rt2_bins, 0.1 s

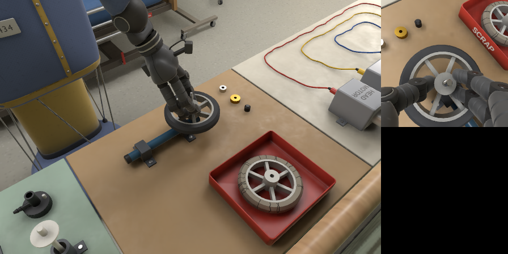R 604 222 852, 38 29 -88, 73 -68 9, 24, tips 0 -25 176, 15 21 178, -15 22 178. Camera 1031 -122 1384, -52 41 -75, 64 76 -2

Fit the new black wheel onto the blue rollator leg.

0 128 128 128 128 128 128 207 128 124 129 128 132 129 128 131 128
